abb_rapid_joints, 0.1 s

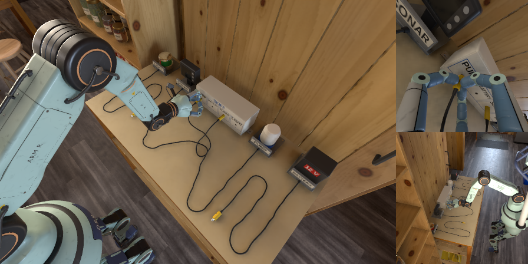R joints -11 49 110 13 -55 59, 654 88 890, 93 0 -37, 16 -89 42, 9, tips 0 -15 132, 6 3 128, -14 8 132. Torso joints 285. Base. Camera 242 -315 1553, 38 37 -85, 72 -70 1
MoveAbsJ [-10.9,48.9,109.9,13.0,-54.9,58.6], vmax, fine, tool0;
g_MoveTo 8.6;
Set_thumb [0.0,-14.9,132.4];
Set_index [5.7,2.7,128.1];
Set_middle [-13.7,7.6,132.0];
Set_torso [284.9];
Set_base [0.0,0.0,0.0];

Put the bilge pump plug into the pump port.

MoveAbsJ [-10.9,49.0,109.9,13.2,-55.1,58.6], vmax, fine, tool0;
g_MoveTo 17.7;
Set_thumb [0.0,-20.0,132.3];
Set_index [12.3,6.3,129.1];
Set_middle [-18.3,10.2,132.0];
